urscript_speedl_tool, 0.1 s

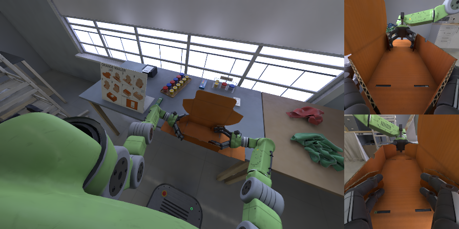R 274 672 346, -86 34 38, 41 0 91, 81, tips 18 -48 147, 18 49 147, -18 50 147, -18 -49 146. L 109 679 419, 89 22 -39, -40 0 -92, 126, tips 18 94 133, 18 -94 134, -18 -94 134, -18 93 134. Base. Camera 1489, 0 79 62, 100 0 0

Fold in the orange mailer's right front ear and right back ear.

speedl(in_tool([-0.025, -0.003, -0.068, 0.00, 0.00, 0.00]), a=5) # right
rq_move(113) # right
set_thumb([0.000, 0.017, 0.000]) # right
set_index([0.000, -0.010, 0.000]) # right
set_middle([0.000, 0.000, 0.000]) # right
set_ring([0.000, 0.000, 0.000]) # right
speedl(in_tool([0.000, 0.000, 0.000, 0.00, 0.00, 0.00]), a=5) # left
rq_move(0) # left
set_thumb([0.000, 0.000, 0.000]) # left
set_index([0.000, 0.000, 0.000]) # left
set_middle([0.000, 0.000, 0.000]) # left
set_ring([0.000, 0.000, 0.000]) # left
set_base([0.000, 0.000, 0.00])
